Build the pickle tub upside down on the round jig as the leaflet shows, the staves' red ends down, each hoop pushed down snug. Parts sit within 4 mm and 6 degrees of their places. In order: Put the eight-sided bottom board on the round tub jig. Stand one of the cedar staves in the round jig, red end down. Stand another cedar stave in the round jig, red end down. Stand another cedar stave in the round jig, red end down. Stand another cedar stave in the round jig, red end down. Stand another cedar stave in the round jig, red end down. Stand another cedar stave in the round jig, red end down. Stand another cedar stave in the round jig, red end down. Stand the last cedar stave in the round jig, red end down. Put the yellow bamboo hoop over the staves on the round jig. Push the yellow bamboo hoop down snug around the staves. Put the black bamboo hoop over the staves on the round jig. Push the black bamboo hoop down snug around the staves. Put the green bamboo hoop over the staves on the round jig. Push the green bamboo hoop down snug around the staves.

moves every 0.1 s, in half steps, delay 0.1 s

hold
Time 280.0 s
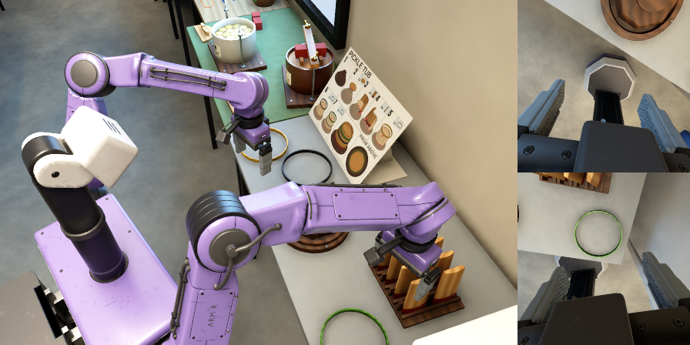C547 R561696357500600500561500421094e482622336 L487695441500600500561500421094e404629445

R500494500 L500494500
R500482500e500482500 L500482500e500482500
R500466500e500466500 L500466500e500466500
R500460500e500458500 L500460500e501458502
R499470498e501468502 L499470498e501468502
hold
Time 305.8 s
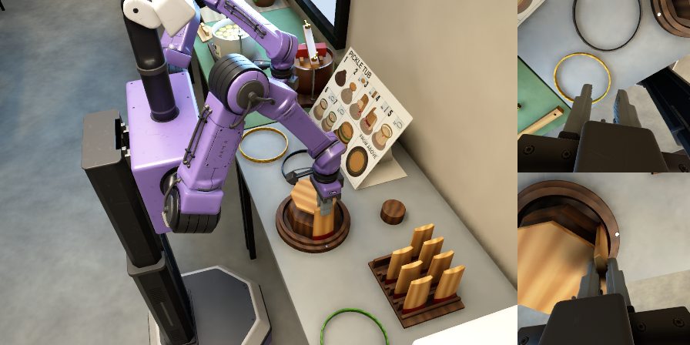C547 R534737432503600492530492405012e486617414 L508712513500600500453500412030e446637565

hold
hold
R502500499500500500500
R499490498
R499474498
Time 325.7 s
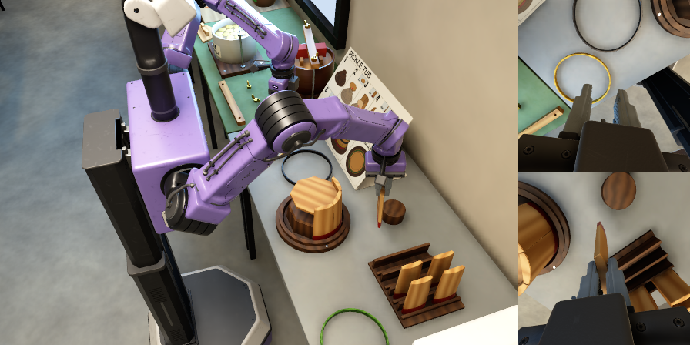C547 R571724437510600499599490492012e506626397 L509712513500600500453500412030e447637565

R422508585501414502500
R421508583501414502500
R421508583501416502500
R421508583500416500500
R424508581498418501500
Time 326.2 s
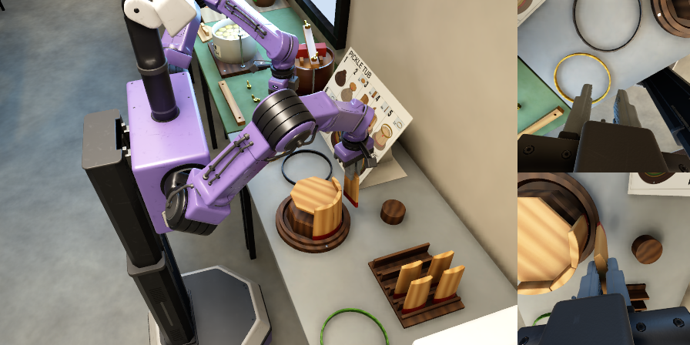C547 R554726456508600505584491554012e505625397 L509712513500600500453500412030e446637565

R429508577498422501500
R442506561501438502500
R458504543501454502500
R477502522501474502500
R489502509
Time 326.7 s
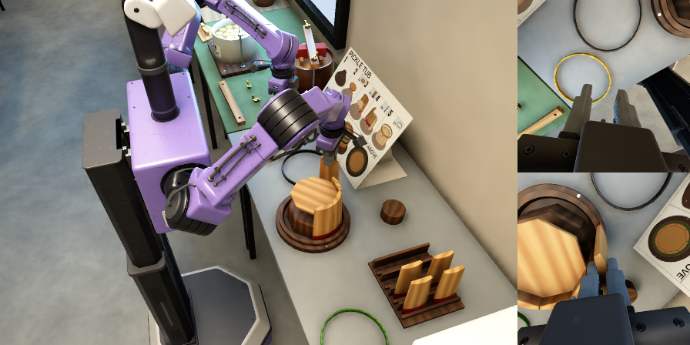C547 R541727469504600507549491587012e507628400 L509712513500600500453500412030e446637565

hold
hold
hold
R494510487
R487522475
R485536469500502497500
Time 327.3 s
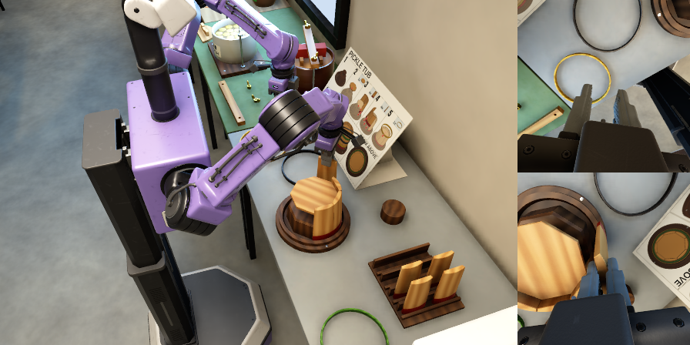C547 R539728469504600508546492588012e508629401 L509712513500600500453500412030e446637565

R487544472
R492544481
R494538489
R497524497
hold
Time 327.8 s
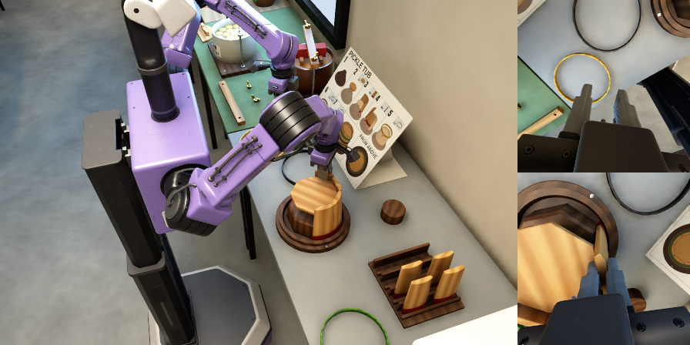C547 R537737464505600508547491588012e508629400 L509712513500600500453500412030e446637565

hold
hold
hold
R500502500500500500516
hold
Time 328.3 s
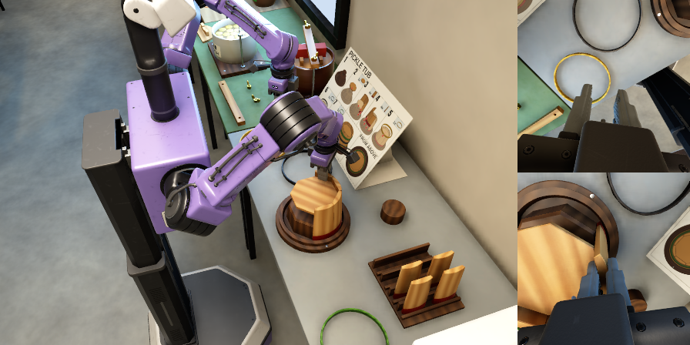C547 R537737464505600508547491588012e509629400 L509712513500600500453500412030e446637565

hold
R500500500
R500496500
R500482500
R502464496500498500500
R514448476498492501500
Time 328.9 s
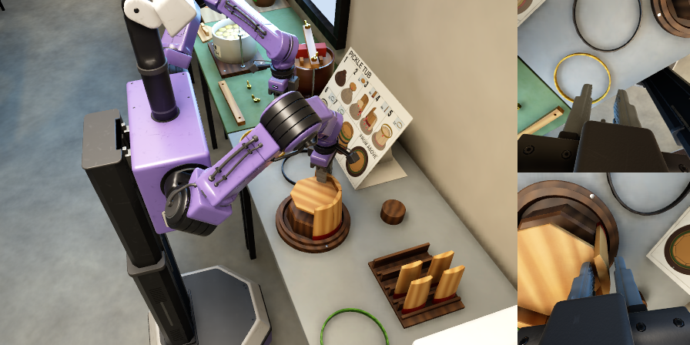C547 R537737464505600508547491588028e508629400 L509712513500600500453500412030e446637565

R529444450497484503500
R551458414494474502500
R568478384493466504503e517524398
R580494364491462502500e519536391
R582500357490460503500
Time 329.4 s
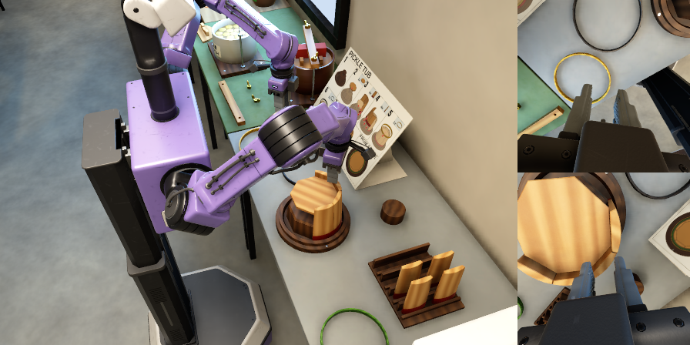C547 R545727452503600506535493593031e509628386 L508712513500600500453500412030e446637565

R583502356490458503500
R582502357488458502500
R583502359490458500500
R585500358489458499500
R586500356489458499500
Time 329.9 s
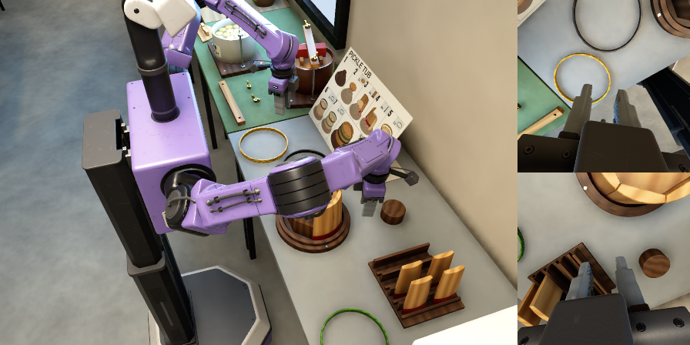C547 R562727422500600500505500600031e511637366 L509712513500600500453500412030e446637565

R583500359490458498503
R576506372492462499500
R566510388493468498500e506542466
R547520422493478498500e509536480
R529528453495486497500
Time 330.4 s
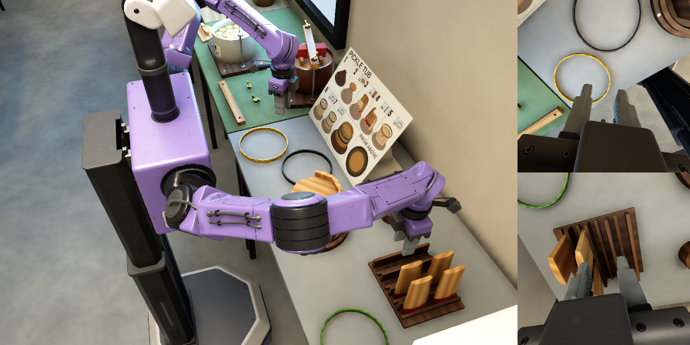C547 R579728393501600494476506597034e511646355 L509712513500600500453500412030e446637565

R513524481
R506512495499498498500
hold
hold
hold
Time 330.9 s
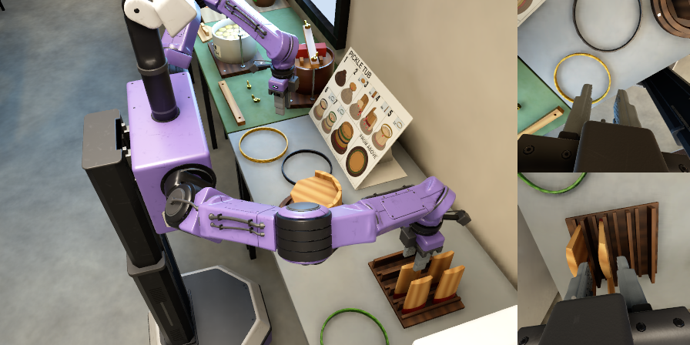C547 R583732387503600492470508595034e512650354 L509712513500600500453500412030e446637565

R499516498
R500532497
R499544496497500500500
R500544497
R500530497
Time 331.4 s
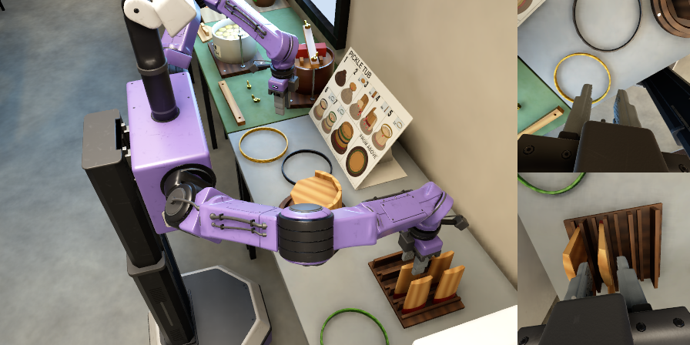C547 R583737387503600491470509595034e513651354 L509712513500600500453500412030e446637565

R499516498
hold
R498500501500502500500
hold
R500500500500500500466
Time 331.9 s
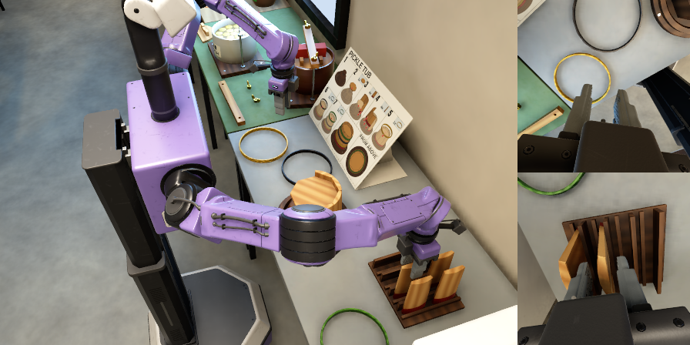C547 R583740387503600491471510595034e514652354 L509712513500600500453500412030e446637565

R500500500
hold
hold
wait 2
R500482500
R500460500
